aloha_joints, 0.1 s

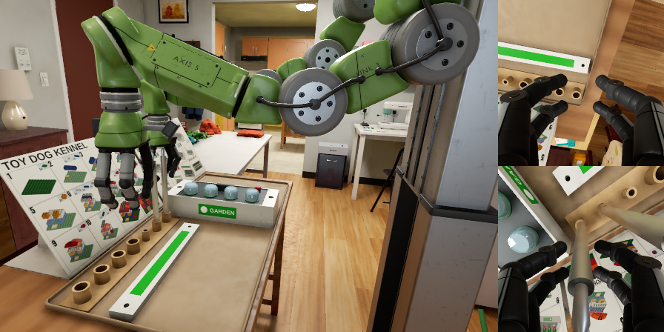R joints -13 27 25 42 142 115 95, 606 -75 165, 0 0 -100, 50 87 0, 31, tips 18 -24 147, 18 24 147, -18 23 147, -18 -24 147. L joints 11 -24 74 61 57 -145 -31, 458 272 249, 0 0 -100, -22 98 0, 32, tips 19 24 147, 18 -24 147, -18 -24 147, -18 24 147. Torso joints 831. Base. Camera 146 677 453, 23 -93 -29, -97 -25 3
[0.191, -0.411, 1.290, 1.064, 1.003, -2.529, -0.538, 0.26, 0.019, 0.024, 0.147, 0.018, -0.024, 0.147, -0.018, -0.024, 0.147, -0.018, 0.024, 0.147, -0.228, 0.470, 0.442, 0.728, 2.475, 2.012, 1.657, 0.25, 0.018, -0.024, 0.147, 0.018, 0.024, 0.147, -0.018, 0.023, 0.147, -0.018, -0.024, 0.147, 0.831, 0.000, 0.000, 0.000]

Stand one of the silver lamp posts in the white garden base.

[0.191, -0.411, 1.291, 1.064, 1.003, -2.529, -0.538, 0.26, 0.019, 0.024, 0.147, 0.018, -0.025, 0.147, -0.018, -0.025, 0.146, -0.018, 0.023, 0.147, -0.228, 0.467, 0.438, 0.731, 2.480, 2.001, 1.662, 0.25, 0.018, -0.024, 0.147, 0.018, 0.024, 0.146, -0.018, 0.024, 0.147, -0.018, -0.024, 0.146, 0.832, 0.000, 0.000, 0.000]
